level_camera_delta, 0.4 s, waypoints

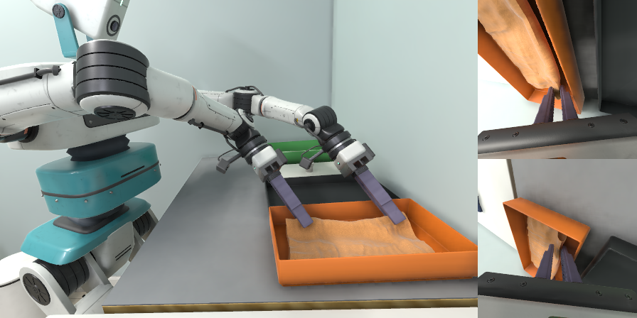R 115 289 467, 48 76 -43, 3 47 88, 18. L 298 289 454, 44 73 -52, 24 46 85, 15. Base. Camera 330, -2 29 96, 100 9 0

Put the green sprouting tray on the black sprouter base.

R498496502500500500500 L498494500500500500504 B500500500
